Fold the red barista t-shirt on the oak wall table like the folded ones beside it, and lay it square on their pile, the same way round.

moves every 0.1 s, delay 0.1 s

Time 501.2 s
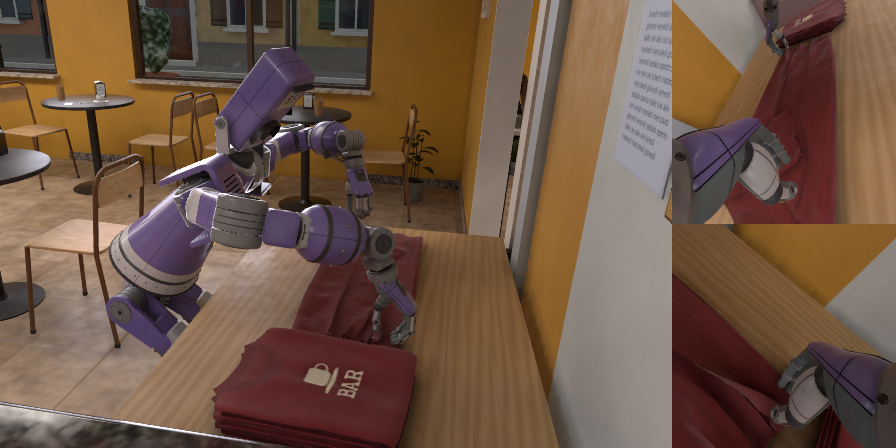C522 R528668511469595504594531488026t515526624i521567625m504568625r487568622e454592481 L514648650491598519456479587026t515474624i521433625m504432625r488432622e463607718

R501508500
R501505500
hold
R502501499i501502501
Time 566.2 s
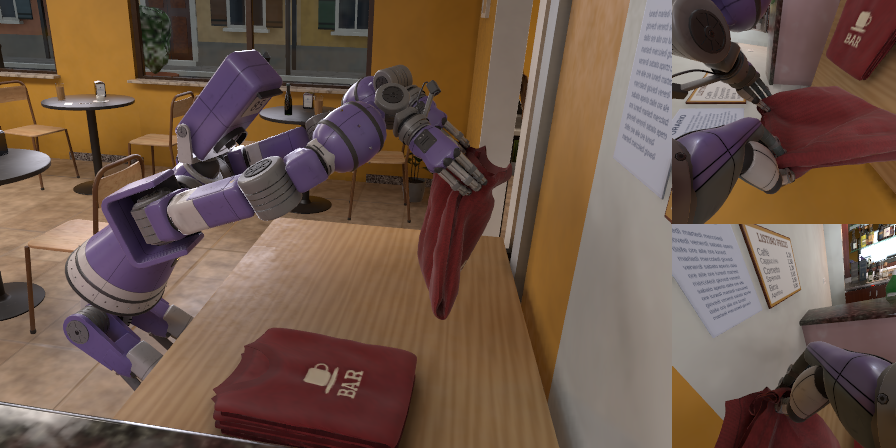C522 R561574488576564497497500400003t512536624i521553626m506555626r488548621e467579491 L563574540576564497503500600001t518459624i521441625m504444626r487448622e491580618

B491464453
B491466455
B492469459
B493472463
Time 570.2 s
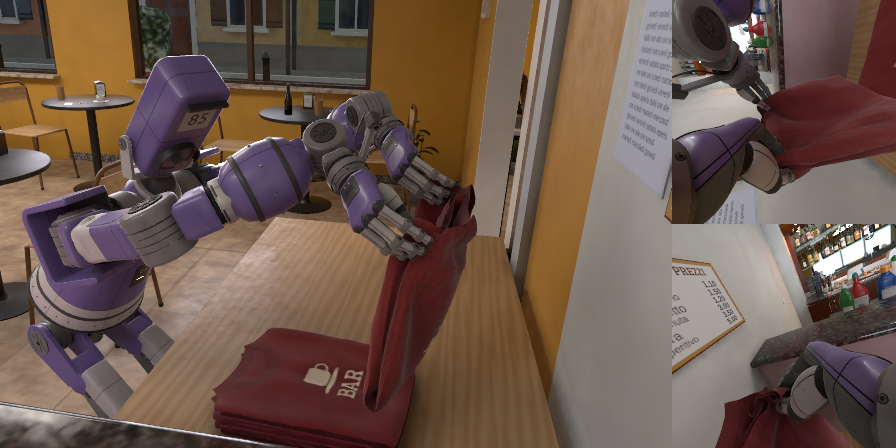C522 R528575425582551475471500404003t512536624i521553626m504555626r488548621e429583447 L543575474582551475529500596001t518459624i521441625m504444626r487448622e487585566

R515507501498501491500 L515506500498501492500
R515508499498501492500 L515508500497501492500
R516511497497500492500t507535484 L517511498497500491500
R517513497497500492500 L518514496498500491500
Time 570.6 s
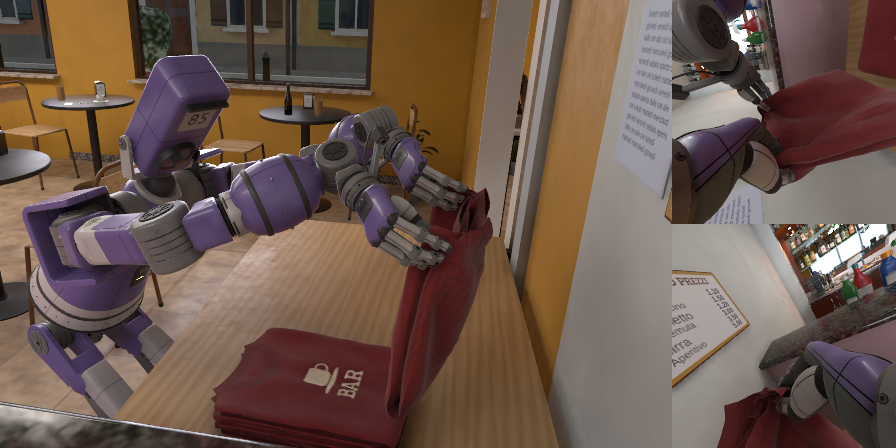C522 R535578424587541473470500405003t512536624i521553626m504555626r488548621e432587448 L550578474587541472530501595001t518459624i521441625m504444626r487448622e489590568

R516517496498500492500 L516517495498500492500
R514519496498500492500e505512501 L514519496498500492500
R508520497498500493500m501486493e502510497 L508520498498500494500
R503520499499500495500 L503520499499500496500
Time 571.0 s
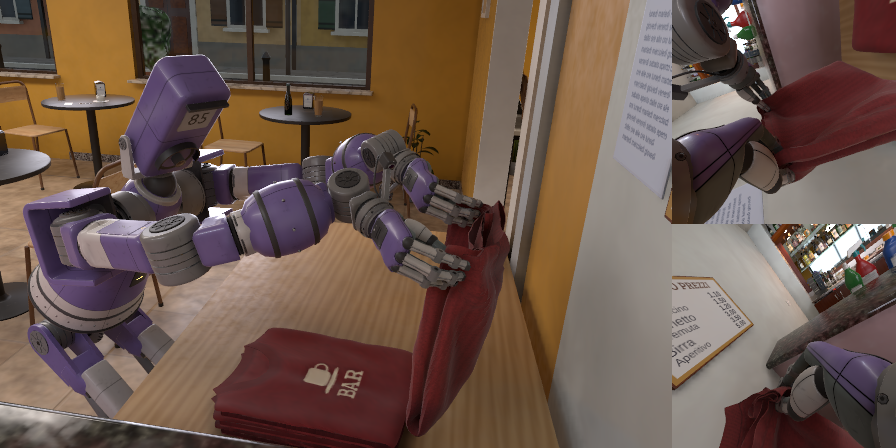C522 R541585422591530471470500405003t512537624i521553626m504556626r488548621e435592449 L556585472591529471530500595001t518459624i521441625m504444626r487448622e490596568

R499518500 L499518500499500498500
R498514501500500499500 L498514500499500498500
R498511500 L498511501
R498506500 L499507501
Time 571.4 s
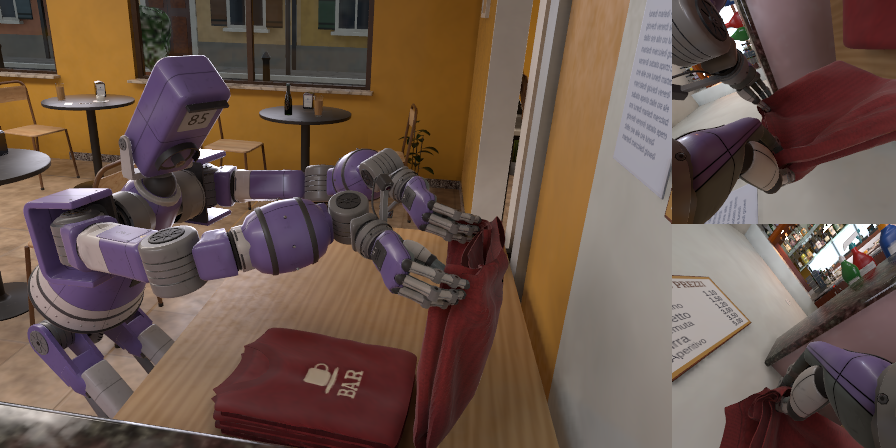C522 R541592423592526471470500405003t512537624i521553626m505556627r488548621e434596447 L556592472592526471530500595001t518459624i521441625m504444626r487448622e491602571

R499503500
hold
hold
hold
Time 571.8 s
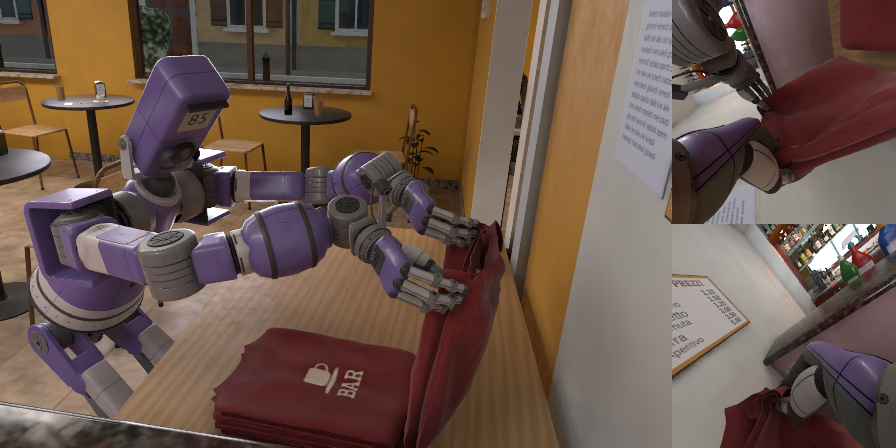C522 R541593422592526471470500405003t512537624i521553626m505556627r488548621e433597446 L556593472592526471530500595001t518459624i521441625m504444626r487448622e492603572

hold
hold
hold
hold
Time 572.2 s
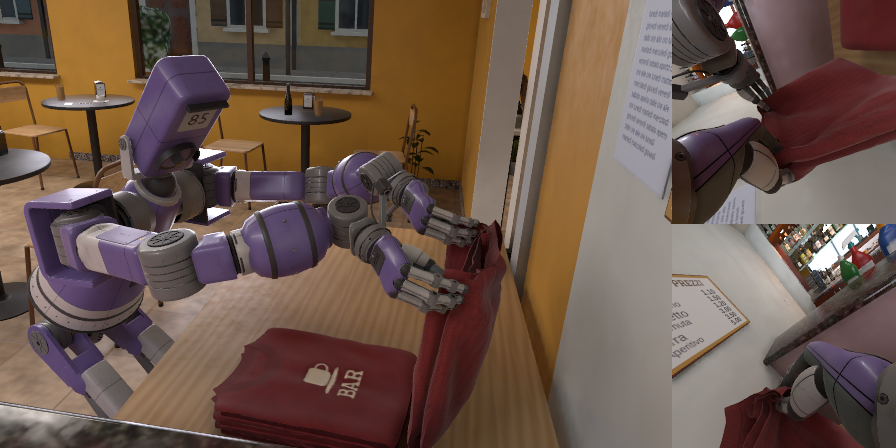C522 R541593422592526471470500405003t512537624i521553626m505556627r488548621e433597446 L556593472592526471530500595001t518459624i521441625m504444626r487448622e492603572

hold
hold
hold
hold
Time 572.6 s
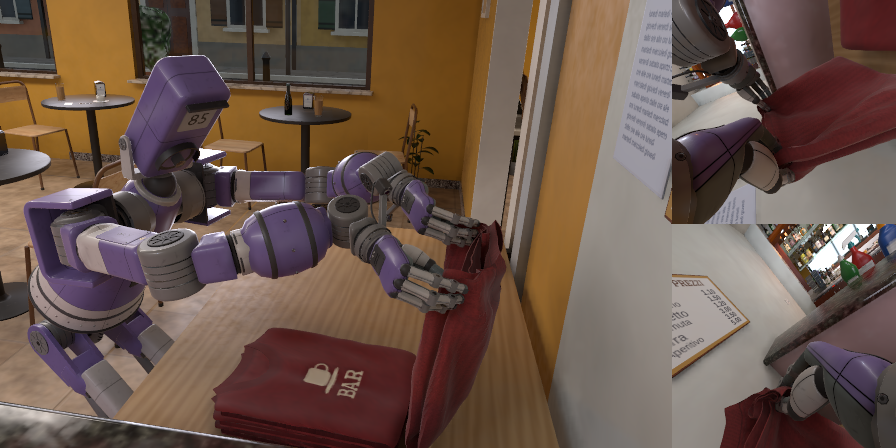C522 R541593422592526471470500405003t512537624i521553626m505556627r488548621e433597446 L556593472592526471530500595001t518459624i521441625m504444626r487448622e492603572

hold
hold
hold
hold
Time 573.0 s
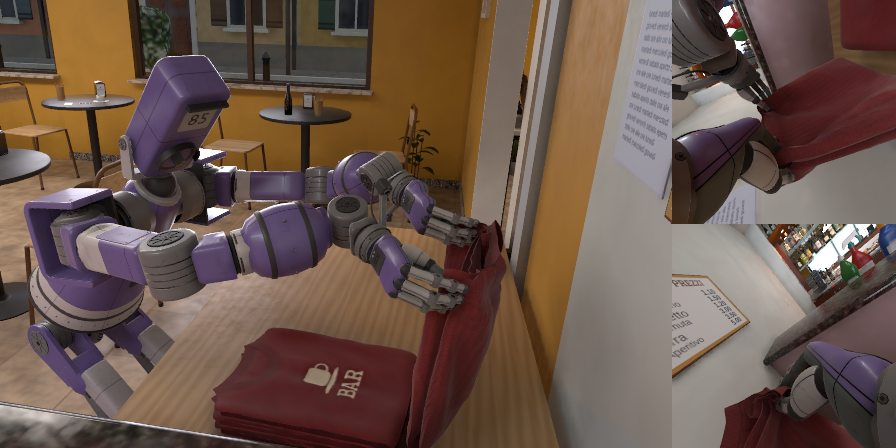C522 R541593423592526471470500405003t512537624i521553626m505556627r488548621e433597446 L556593472592526471530500595001t518459624i521441625m504444626r487448622e492603572

hold
hold
R499501500 L499501501e500497504
R497502501 L497502501
R495504501 L495504501500500501500
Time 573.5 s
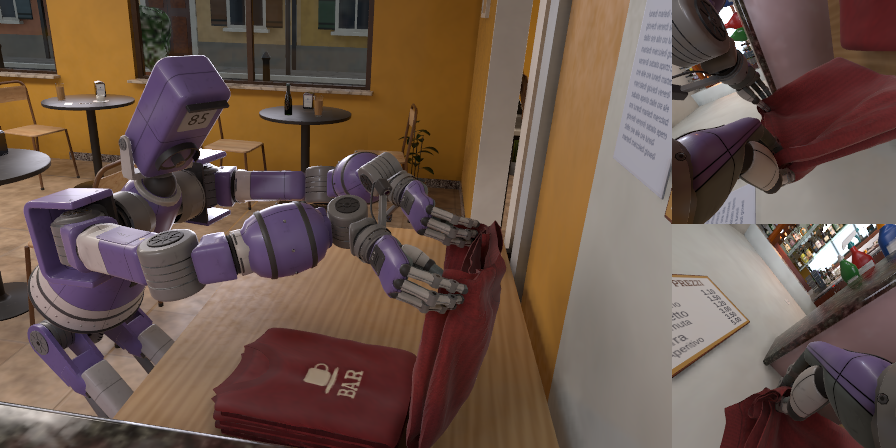C522 R540593423592526471470500405003t512537624i521553626m505556627r488548621e433597446 L556593472592526471530500595001t518459624i521441625m504444626r487448622e492603572

R492506502500500501500 L493507502
R490509502 L490509503501500502500
R487510503500500502500 L488510504501500502500
R485510504501500503500 L484510504501500502500
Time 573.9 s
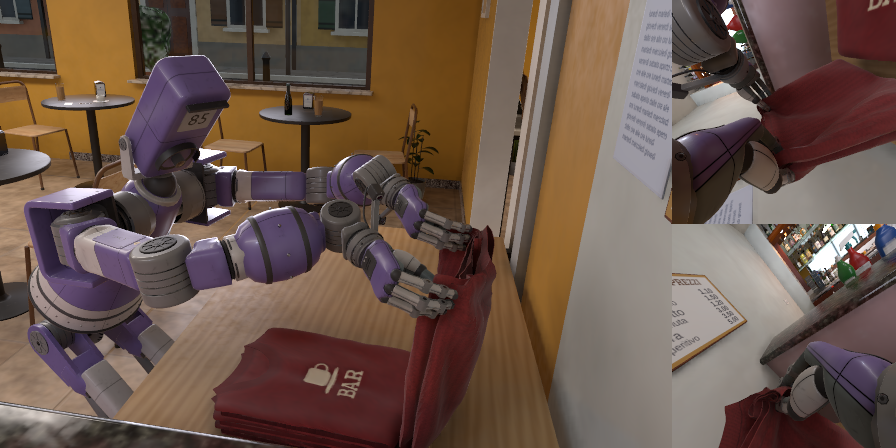C522 R537596424592527471470500405003t512537624i521553626m505556627r488548621e431599443 L553596473592528471530500595001t518459624i521441625m504444626r487448622e492604574

R482510505501500503500 L482511505501500503500
R480509505501500503500e488499488 L480509505501500503500
R479508505501500503500 L479508505501500503500
R478506505501500503500 L478507506501500503500
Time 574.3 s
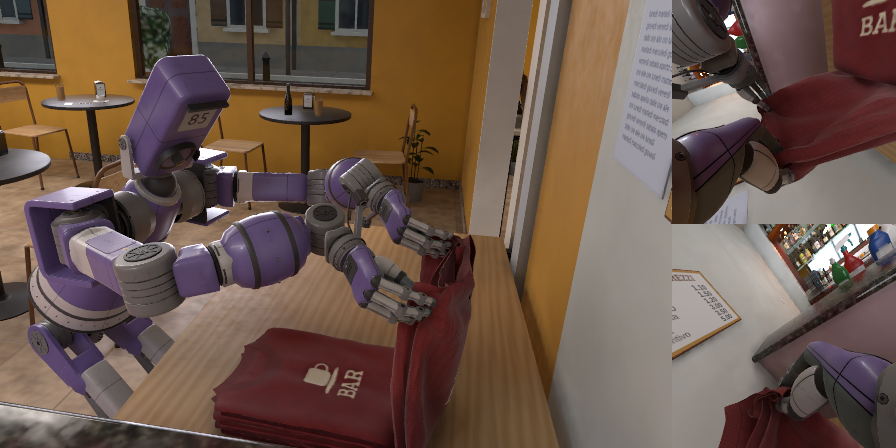C522 R529600426591531472470500405003t512537624i521553626m505556627r488548621e426600439 L545600475591531472530500595001t518459624i521441625m504444626r487448622e493607579

R478508506501500504500 L478507506501500504500
R479507506501500504500 L479506505501500504500
R479508506501500503500 L478508505501500504500
R480509505501500502500 L479509505
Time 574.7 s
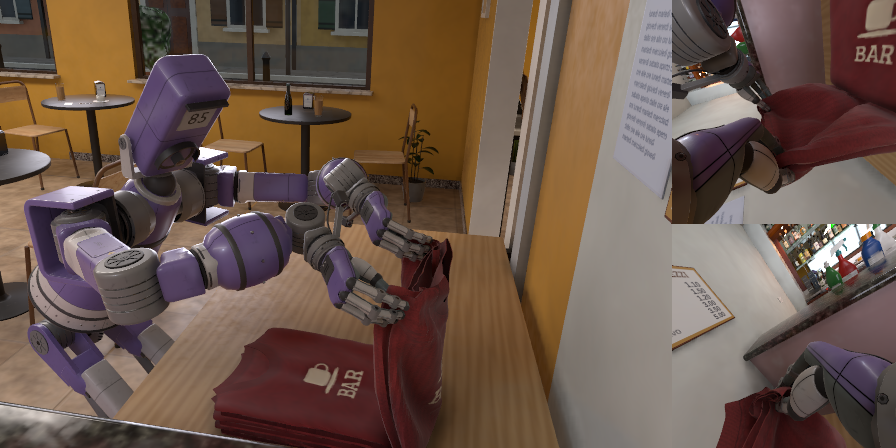C522 R520604429589536472470500405003t512537624i521553626m505556627r488548621e421601434 L536603478589536472530500595001t518459624i521441625m504444626r487448622e493608582

R480510505e488501491 L480510505
R480510505500500502500 L480510505500500501500
R480510505 L481511505
R481511505 L481511505500500502500
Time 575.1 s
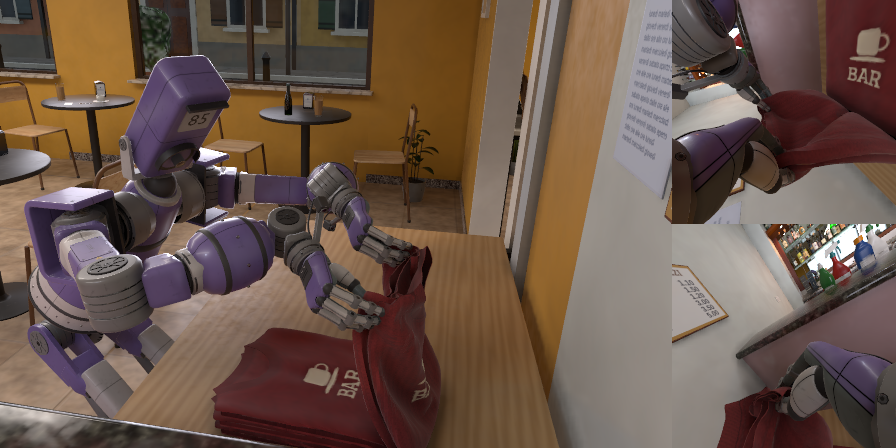C522 R512608431588538473470500404003t512537624i521553626m505556627r488548621e416602431 L527608480588538472530500595001t518459624i521441625m504444626r487448622e493612585

R481512505501501501500 L481512505501500502500
R483511504 L482511504
R485510504500500501500 L484511504
R488509503500500501500 L487509503
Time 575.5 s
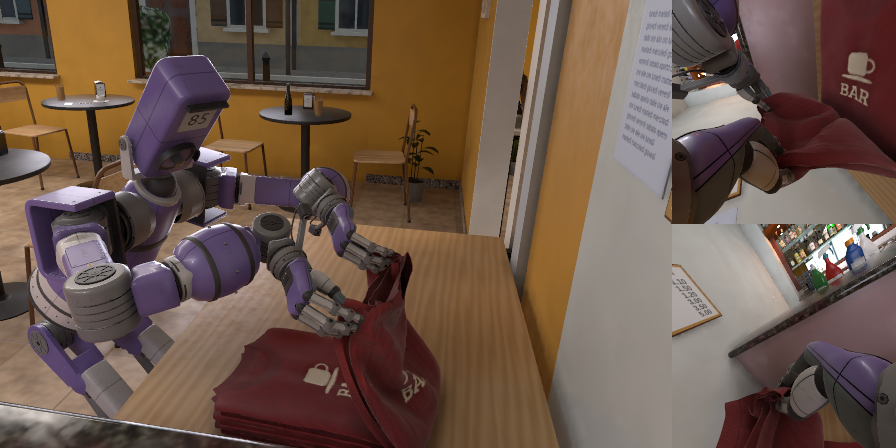C522 R505612433588539472470500405003t512537624i521553626m505556627r488548621e412604428 L520612482588540473530500595001t518459624i521441625m504444626r487448622e493614588

R490507502e494499496 L491507503500500501500e499500503
R494504502 L494504502
R496502501500500501500 L496502501
hold
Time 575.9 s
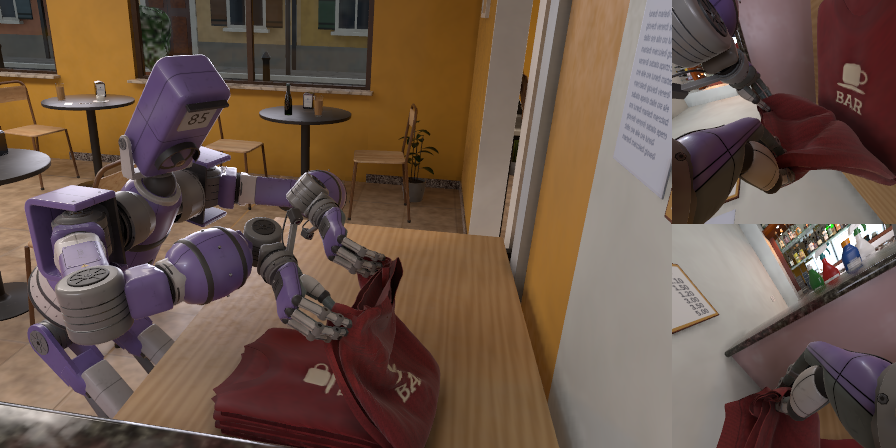C522 R501615434587540472470500405003t512537624i521553626m505556627r488548621e409605427 L516615484587540473530501595001t518459624i521441625m504444626r487448622e492615589

hold
R500500500
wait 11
R501500499 L501500500 B499500500
R503500499 L503500499 B497500500
R505500499 L505500499 B495500500
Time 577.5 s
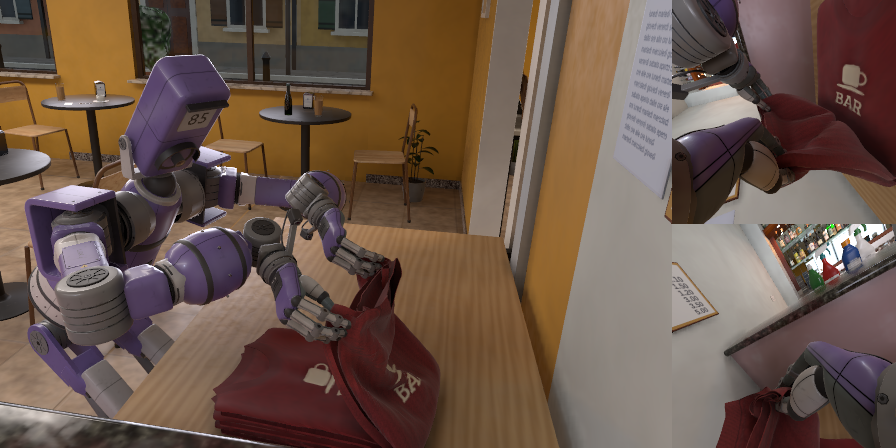C522 R501615434587541473470500405003t512537624i521553626m505556627r488548621e409605427 L516615484587541473530501595001t518459624i521441625m504444626r487448622e492616589

R506499499 L506500498 B493500500
R507499498 L507500498 B492499500
R508500497 L508500497 B491499500
R510500496 L510499496 B490499500
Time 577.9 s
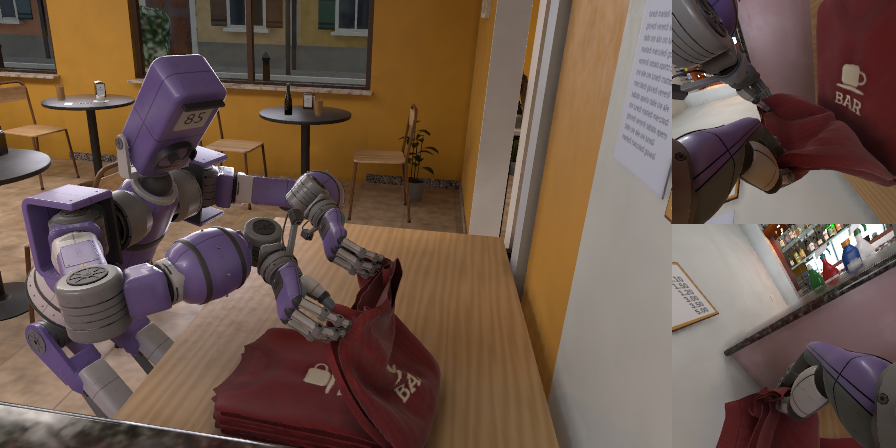C522 R501615434587541473470500405003t512537624i521553626m505556627r488548621e408605428 L516615484587541473530501595001t518459624i521441625m504444626r487448622e490616590

R511500496 L511499496 B488499500
R512499496 L513500497 B487499501
R512499496 L513500496 B486499501
R514500496 L514500495 B485499500
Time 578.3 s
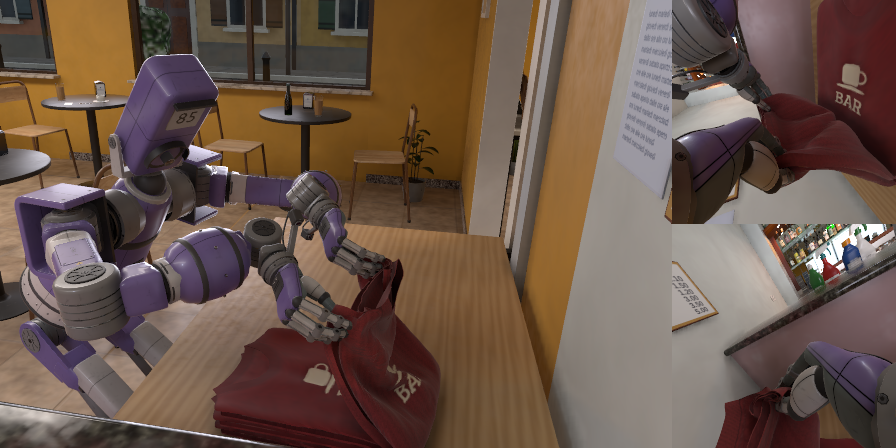C522 R501615434587541473470500405003t512537624i521553626m505556627r488548621e406606431 L517615484587541473530500595001t518459624i521441625m504444626r487448622e485615590

R516501495e509497506 L515500495 B484499500
R515499494 L515499495 B484499500
R516499495 L516500495 B483499500
R516500495 L517500495 B483499500
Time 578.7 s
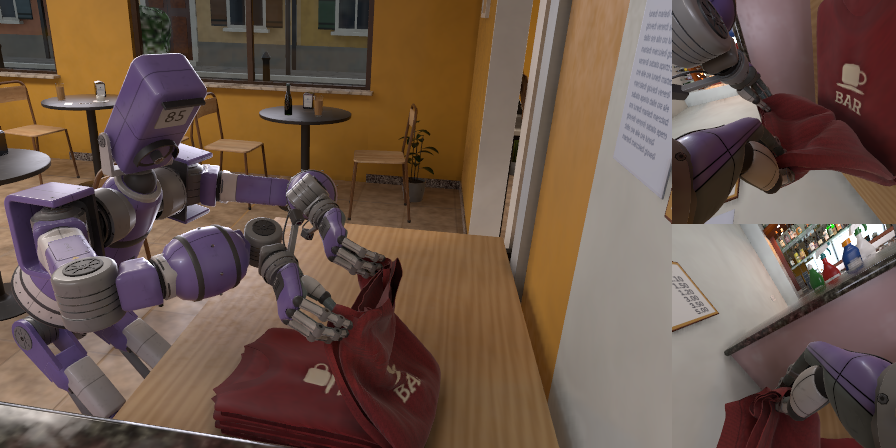C522 R501615434587541473470500405003t512537624i521553626m505556627r488548621e404605436 L517615484587541473530500595001t518459624i521441625m504444626r487448622e479615590

R516500495 L516500495 B482499500
R516499494 L516499495 B483498500
R516500494 L516500494 B482498500
R515499494 L516499494 B483499501
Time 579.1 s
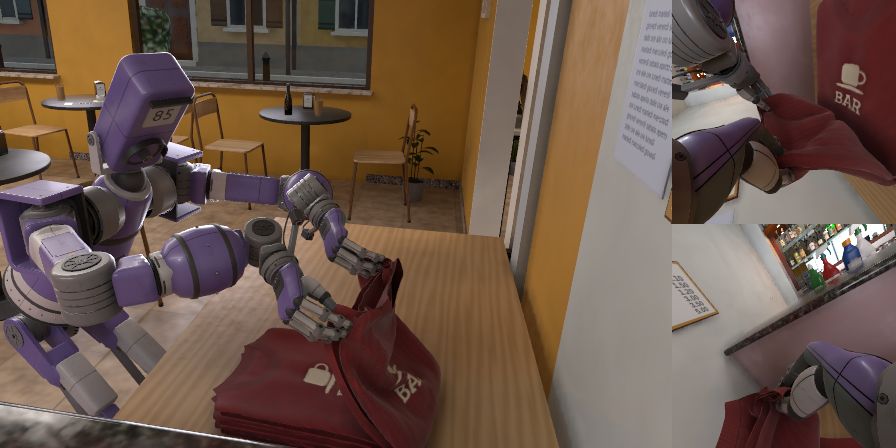C522 R501615434587541473470500405003t512537624i521553626m505556627r488548621e401606441 L517615484587541473530501595001t518459624i521441625m504444626r487448622e473614590

R516500495e508497507 L516501495 B483499501
R515499496 L515500497 B485499500
R514500496 L514500495 B485499500
R513501495 L513499494 B486499500
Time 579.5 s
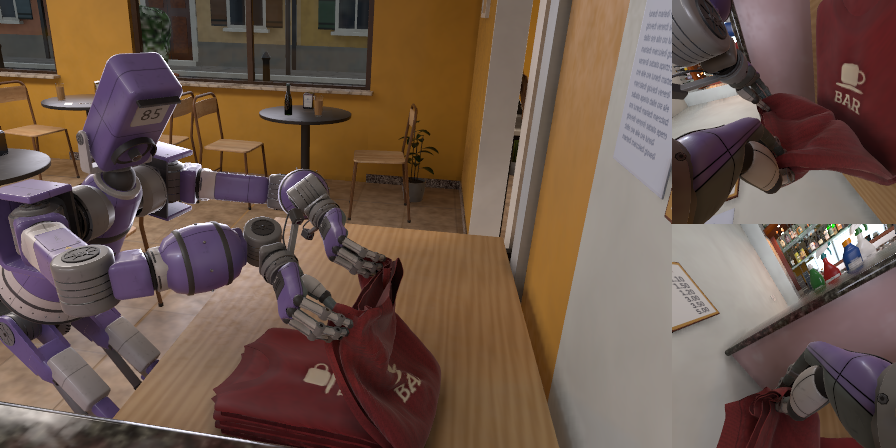C522 R502615435587541473470500405003t512537624i521553626m505556627r488548621e398605446 L517616484587541473529501596001t518459624i521441625m504444626r487448622e466613589

R512500496 L512499496 B487499500
R511499496 L511499497 B488499500
R510500497 L510500497 B489499500
R509500497 L509501497 B491499501
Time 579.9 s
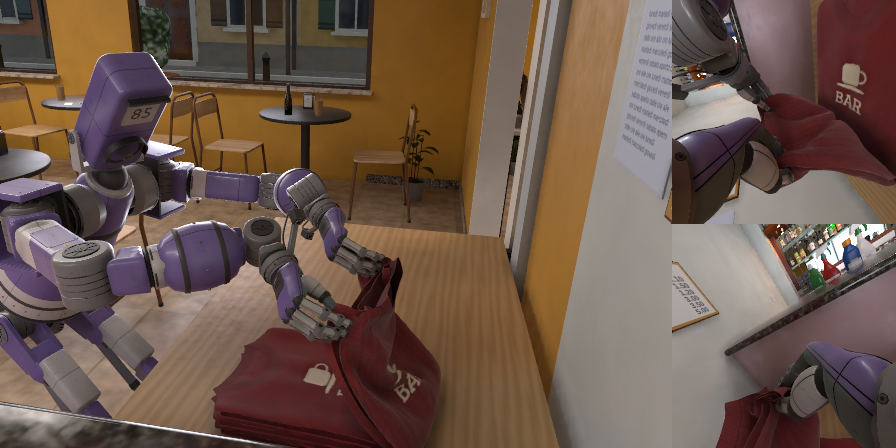C522 R501615434587541473470500405003t512537624i521553626m505556627r488548621e397605451 L517615484587541473530501596001t518459624i521441625m504444626r487448622e461612587

R507500498 L507500498 B492499500
R506500498 L506500498 B494500500
R504500498 L504500499 B495500500
L503500499
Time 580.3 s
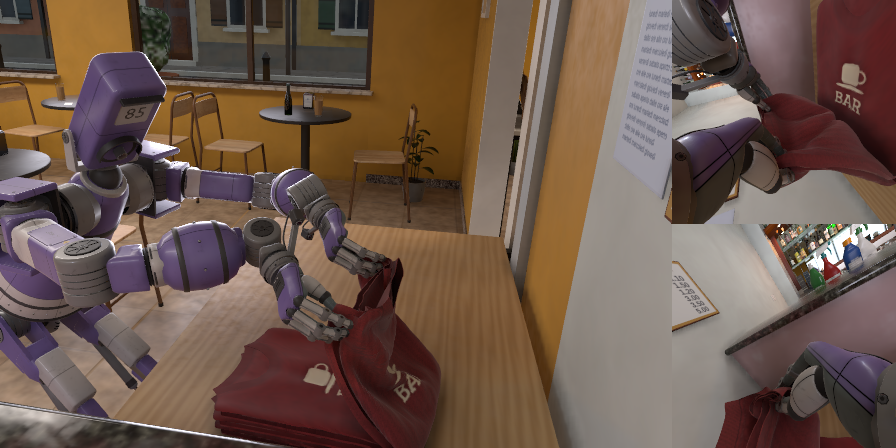C522 R501615435587541473470500404003t512537624i521553626m505556627r488548621e396605455 L517615484587541473530500596001t518459624i521441625m504444626r487448622e457612586

R501500500
hold
hold
hold
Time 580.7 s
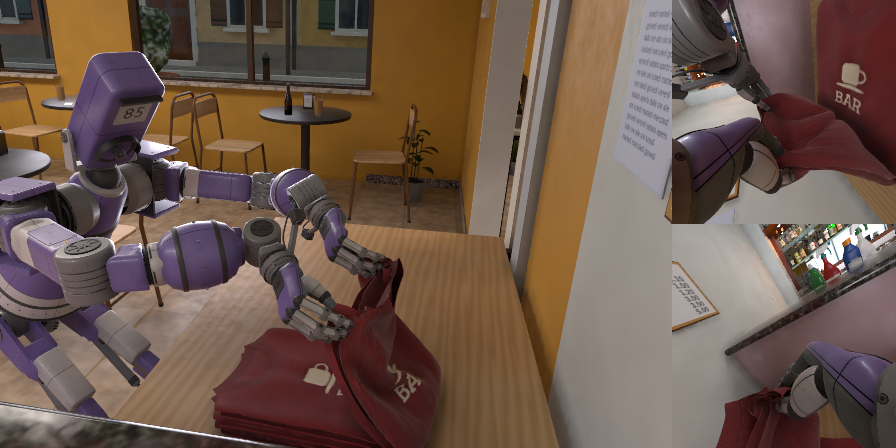C522 R502615435587541473470500405003t512537624i521553626m505556627r488548621e396605455 L517615484587541473530501596001t518459624i521441625m504444626r487448622e456612586

hold
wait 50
R498501500 L498501500
R496502501 L496502501
R493505501500500499500 L493505502500500499500
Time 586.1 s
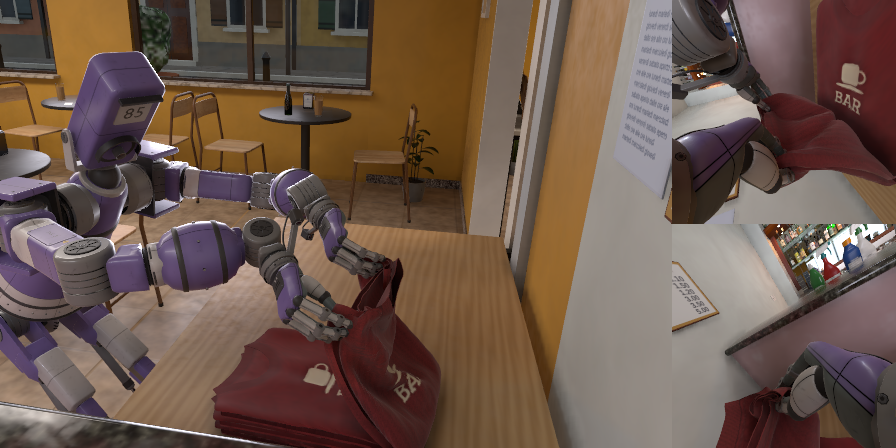C522 R501616435587541473470500404003t512537624i521553626m505556627r488548621e395606455 L516616484587540473529500596001t518459624i521441625m504444626r487448622e456612586

R490507502499500498500 L490507502499500498500
R486511503499500497500 L487510503499500497500
R484513504499500497500e488518489 L483512504499500497500
R481515505499500497500e487524489 L481515505500500497500
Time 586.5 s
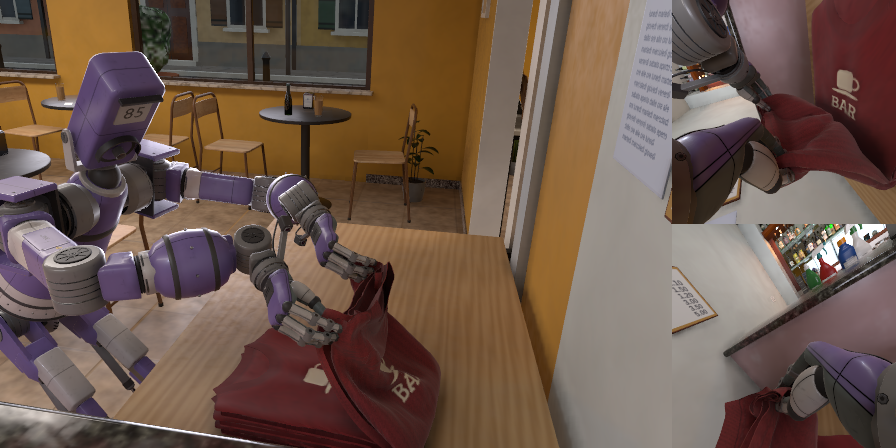C522 R497619436588538473471500404003t512537624i521553626m505556627r488548621e392608452 L512619485589537473529501596001t518459624i521441625m504444626r487448622e457615589

R481515505499500496500e487524490 L480515504499500496500
R480515504499500496500e486525491 L481515505499500496500
R480516504499500496500e487525493 L480515505499500496500
R481516504499501496500e486525494 L481515505499500496500
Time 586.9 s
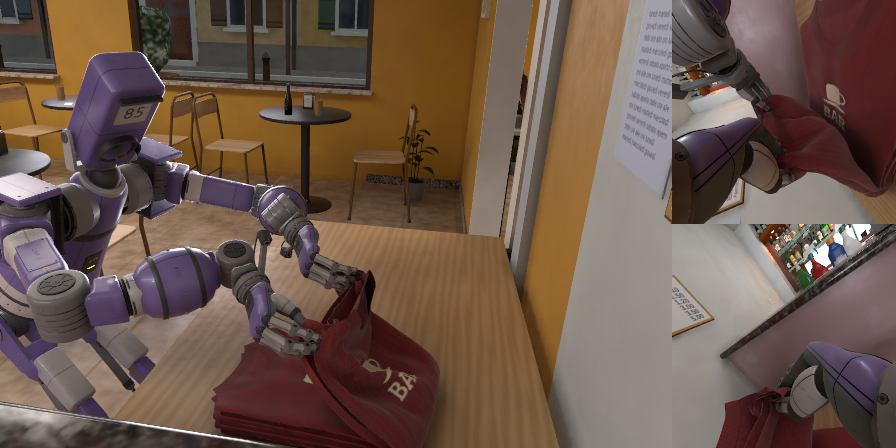C522 R488625438590533472471500404003t512537624i521553626m505556627r488548621e386618448 L504625487590532472529500596001t518459624i521441625m504444626r487448622e456623594

R481516505499501496500e486525496 L481517505499500496500
R481516505499500495500e485525497 L481516504499500496500
R481517505499500495500m500486493e483526497 L481517505499500495500
R481518505498500495500e483526498 L481518505499500495500
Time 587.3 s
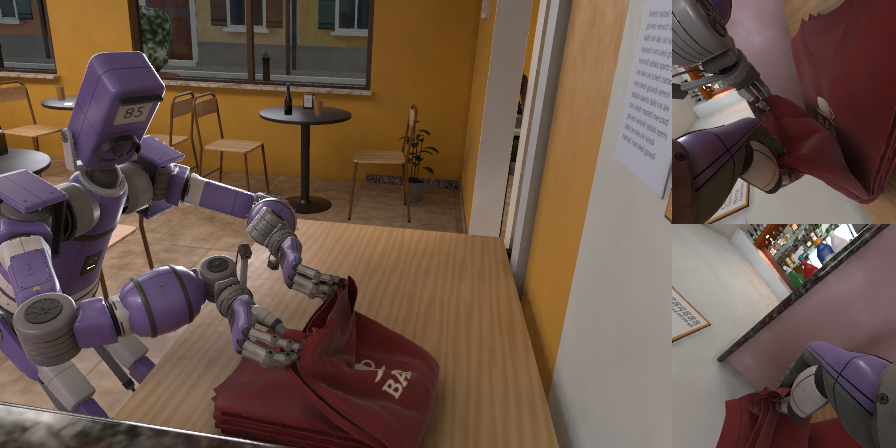C522 R481631440592526471470500405003t512537624i521553626m505556627r488548621e380628446 L496631490592526471530500596001t518459624i521441625m504444626r487448622e454631598

R482517505498500494500e484525500 L481517505499500495500
R482516504498500494500t507535483i498477489e483525501 L481515504499500495500
R484515504499500495500e485523502 L483515504499500495500
R486514504499500496500e487520503 L486514503499500496500
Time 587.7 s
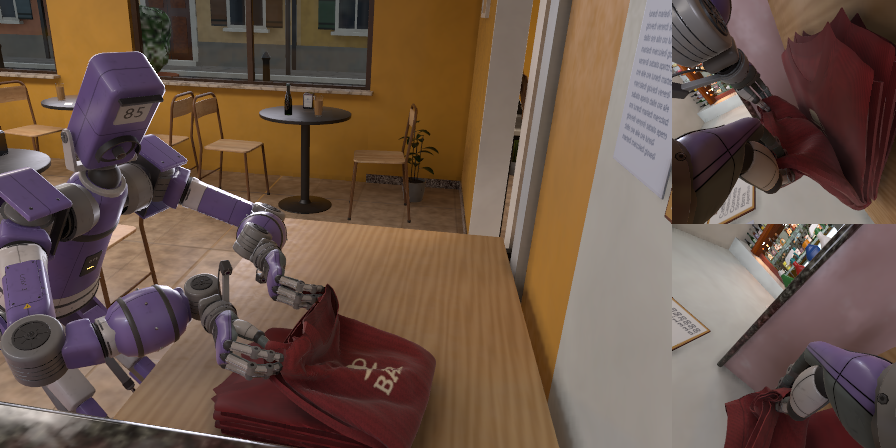C522 R473638442594518471470500404003t512537624i521553626m504556627r488548621e373639446 L489638492594519471530500596001t518459624i521441625m504444626r487448622e451639601

R489511503499500497500e489515503 L489511503499500497500
R492507502e492511503 L493507502499500497500
R495504501500501498500e496508503 L495505501
Re498505502
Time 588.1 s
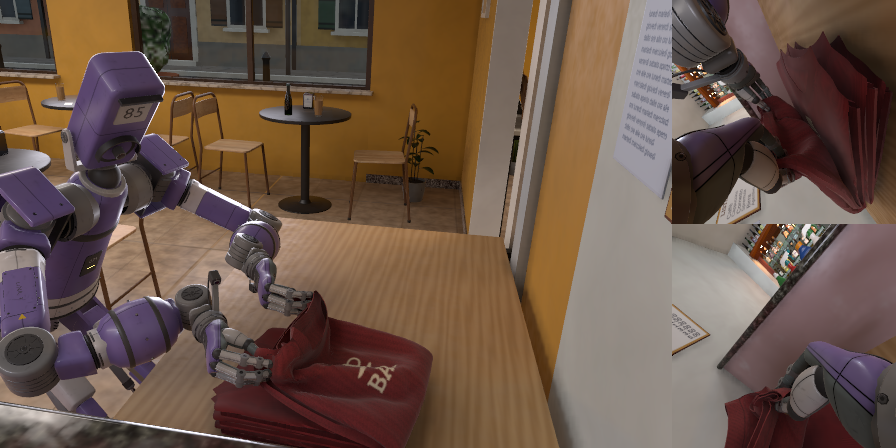C522 R469642444594515471470500404003t512537624i522553626m504556627r488548621e368645447 L485642493595514471530500595001t518459624i521441625m504444626r487448622e448645603

R500501500500500500500
hold
hold
hold
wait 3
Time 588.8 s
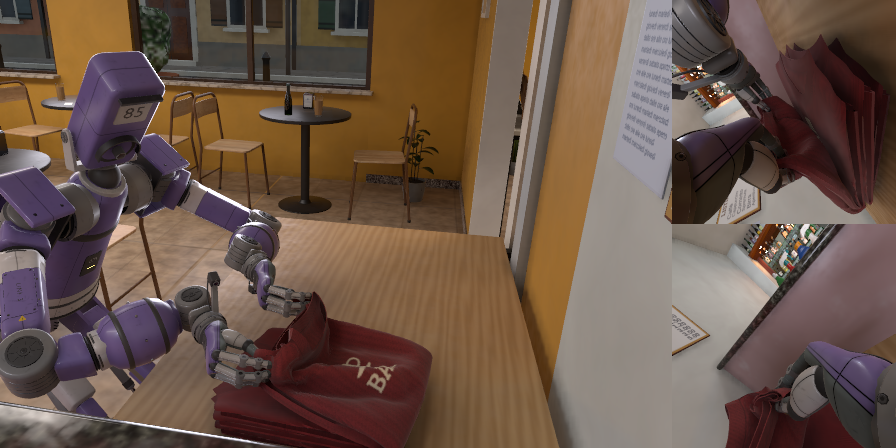C522 R469642444595514471470500405003t512537624i522553626m504556627r488548621e368647447 L484642493595514471530500596001t518459624i521441625m504444626r487448622e448646603

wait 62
R498501501 L498501501
R496503501e496507502 L496503501
R494505501500500499500e493511503 L494505502500500499500
R492507502e491512504 L492507502
R491507503499500498500e491511503 L491508503499500499500
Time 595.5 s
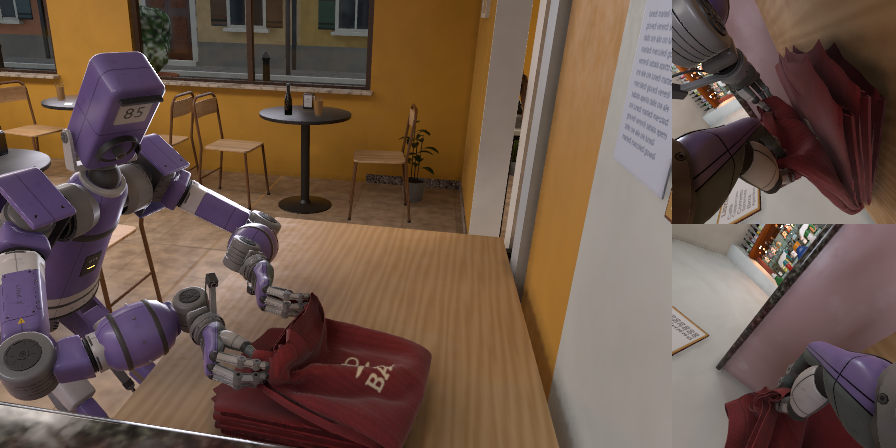C522 R468643444595514471470500405003t512537624i522553626m504556627r488548621e366649448 L483643493595513471530500596001t518459624i521441625m504444626r487448622e447647603

R490508503e490510503 L490508502499500499500
R490509502e490510503 L490509502500500498500
R491508502500500499500e491510504 L491507502
R493507502e493509504 L493507502
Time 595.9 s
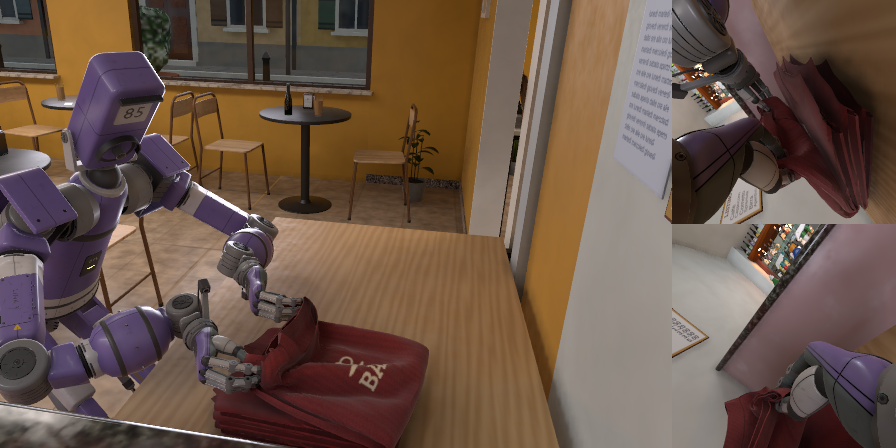C522 R464646445595512471470500404003t512537624i522553626m504556627r488548621e362653449 L479646495595511471530500596001t518459624i521441625m504444626r487448622e445651605

R495504501e495508504 L495504502
hold
hold
hold
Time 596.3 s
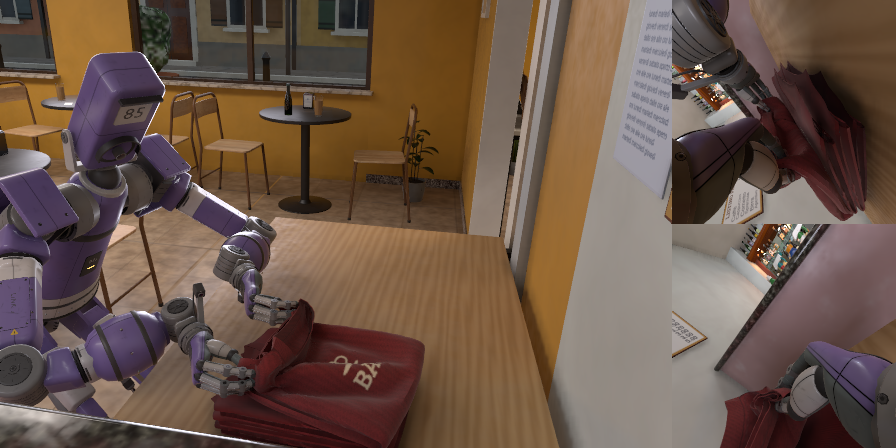C522 R462648446595511471470500404003t512537624i522553626m504556627r488548621e360656451 L477648495595511470530500595001t518459624i521441625m504444626r487448622e444653605

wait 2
R499500500
R498501499t506528488i498483493m500491495r500501499e497504503 L499500501t501476488i499514494m500507496r500497500
Rt504507497i499503499m500504498r499511501 L499500502t498497497i499501498m500495499r500492500
R498500499t503487500i500517499m500514498r500520501 Lt497517501i500488500m500488499r500480501
R498500499t503481501i500515499m500517499r500522500 L499500502t497522501i500485500m500484500r500484500
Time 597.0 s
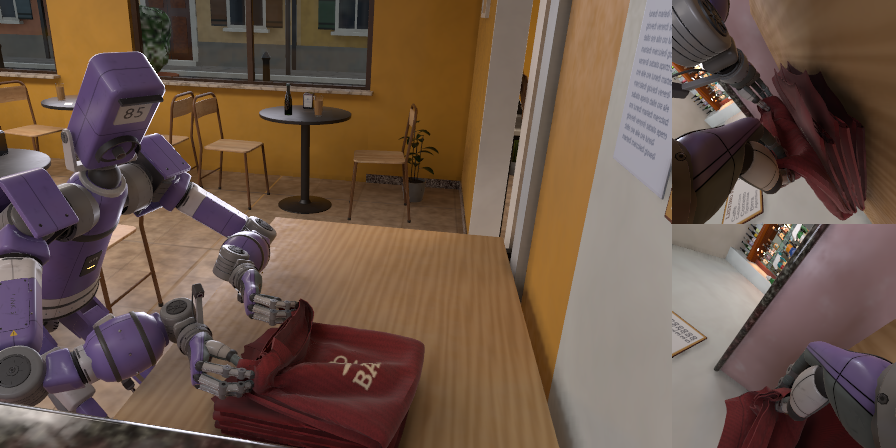C522 R461649446595511471471500404004t512537624i521555626m504557626r487552622e359657452 L477648496595511471530500595003t518459623i521440625m504442625r487445622e444653606

R498500498t502480501i500518499m500514500r501515499 L499500502t498523501i500486501m500485501
Rt500491500i500509500m500506500r500508499 L500501502t500510500i500494500m500492500r500494499
R499500499t500498500i500504500 L500501502t500502500i500499500m500498500
R499501499 L500500502i500501500
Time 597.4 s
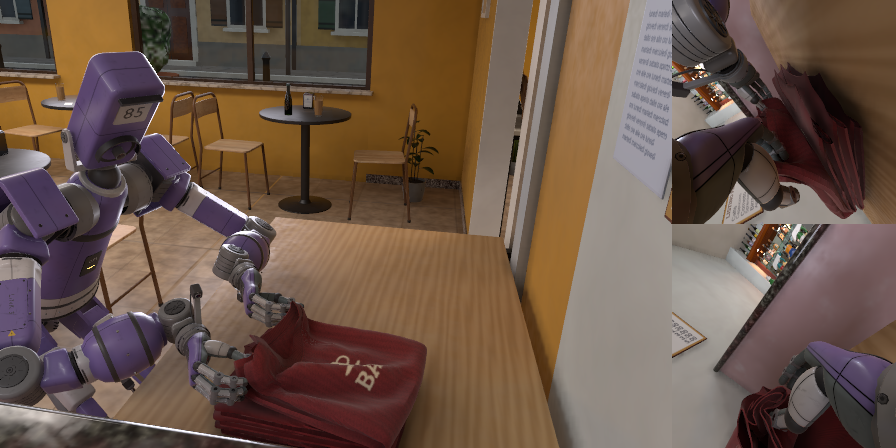C522 R461648445595511471470500404041t515518624i521575625m504575625r488574621e358657451 L477648496595511470530500595043t515482624i521425625m504425625r487428622e443653607

R498500498t500501500 L499500502
L500500502
R499500499 L500500502
R499501499 L500500502
